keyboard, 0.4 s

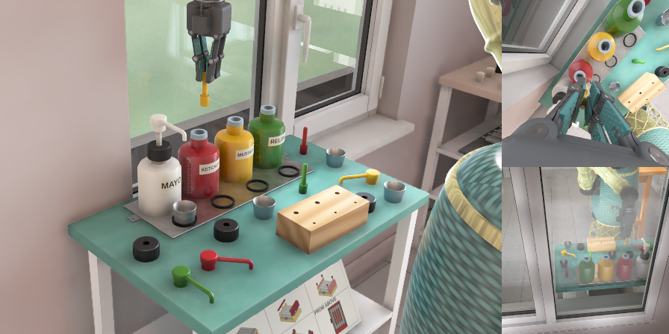R -70 456 1316, 0 100 0, 93 0 -37, 10. Camera 751, 2 46 89, 100 -5 0

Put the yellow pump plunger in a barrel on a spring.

> d51 f36 w65 x2
